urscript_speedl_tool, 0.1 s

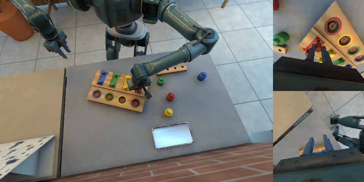R -410 556 467, 0 100 0, 25 0 97, 32. L -9 641 287, -5 99 14, -96 -1 -27, 22. Base. Camera 728, -3 92 39, 100 3 0

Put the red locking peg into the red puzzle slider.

speedl(in_tool([0.000, 0.000, 0.000, 0.00, 0.00, 0.00]), a=5) # right
rq_move(180) # right
speedl(in_tool([0.006, -0.004, 0.019, 0.00, 0.00, 0.00]), a=5) # left
rq_move(225) # left
set_base([0.000, 0.000, 0.00])
